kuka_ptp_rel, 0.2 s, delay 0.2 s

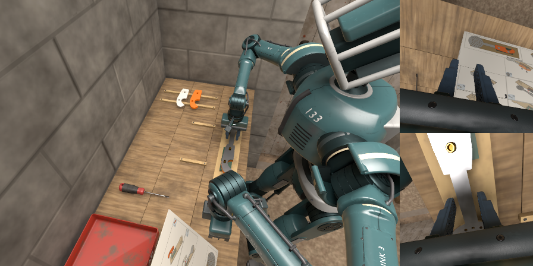R joints 62 64 -101 135 -124 75 -2, 264 -223 41, -1 0 -100, 98 -19 -1, 35. L joints 119 68 -114 128 99 -85 49, 350 270 240, 1 0 -100, 15 99 0, 26. Torso joints 438. Base. Camera 399 502 878, 1 -66 -75, -100 -3 1

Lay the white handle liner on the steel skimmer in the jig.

R: PTP_REL {A1 1.15, A2 0.64, A3 0.85, A4 1.39, A5 1.60, A6 1.24, A7 -0.02}
R: GRIP(39.6)
L: PTP_REL {A1 0.01, A2 0.05, A3 0.00, A4 0.05, A5 -0.01, A6 -0.01, A7 0.00}
